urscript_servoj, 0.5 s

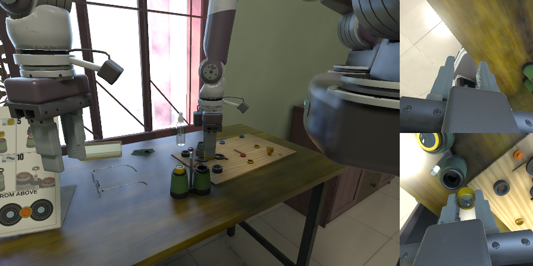R joints -20 52 6 114 -1 8 -13, 388 -69 119, -1 -1 -100, 56 -83 0, 26. L joints 14 32 23 90 0 35 0, 466 293 226, 0 0 -100, 25 -97 0, 36. Torso joints 783. Base. Camera 133 481 382, 44 -84 -33, -88 -47 3
servoj([-0.3529, 0.9117, 0.1057, 1.9941, -0.0212, 0.1356, -0.2199]) # right
rq_move(184) # right
servoj([0.2523, 0.5567, 0.4062, 1.5712, 0.0056, 0.6077, 0.0007]) # left
rq_move(157) # left
set_torso([0.783])
set_base([0.000, 0.000, 0.0000])

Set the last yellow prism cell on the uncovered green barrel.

servoj([-0.4277, 0.9517, 0.0957, 1.9267, 0.0119, 0.1712, -0.1786]) # right
rq_move(254) # right
servoj([0.2529, 0.5570, 0.4062, 1.5710, 0.0071, 0.6077, -0.0012]) # left
